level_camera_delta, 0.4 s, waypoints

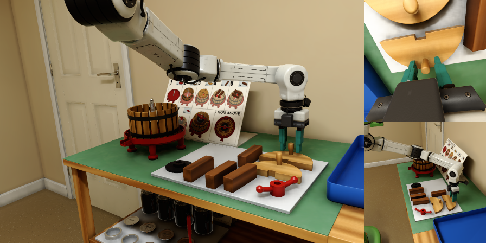R 325 338 937, 1 100 0, -79 0 62, 38. Base. Camera 391, -2 24 97, 100 7 0

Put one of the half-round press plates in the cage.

R499500499500500501462 B500500500
